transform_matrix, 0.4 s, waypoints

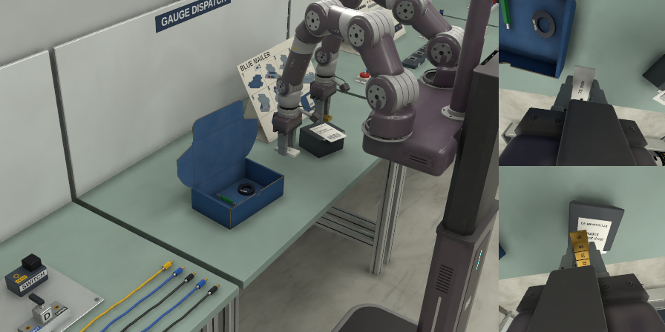R 448 -176 148, 0 0 -100, 0 -100 0, 28. L 429 77 138, 0 0 -100, 1 -100 0, 34. Base. Camera -497 1601 1174, 49 -70 -53, -81 -58 2
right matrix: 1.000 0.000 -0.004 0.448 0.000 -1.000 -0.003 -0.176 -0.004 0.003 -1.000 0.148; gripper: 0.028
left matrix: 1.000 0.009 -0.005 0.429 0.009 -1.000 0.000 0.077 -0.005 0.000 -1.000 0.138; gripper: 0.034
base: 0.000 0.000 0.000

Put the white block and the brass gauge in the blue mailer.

right matrix: 1.000 0.000 -0.004 0.447 0.000 -1.000 0.000 -0.178 -0.004 0.000 -1.000 0.147; gripper: 0.000
left matrix: 1.000 0.009 -0.005 0.429 0.009 -1.000 0.002 0.075 -0.005 -0.003 -1.000 0.138; gripper: 0.024
base: 0.000 0.013 -0.004
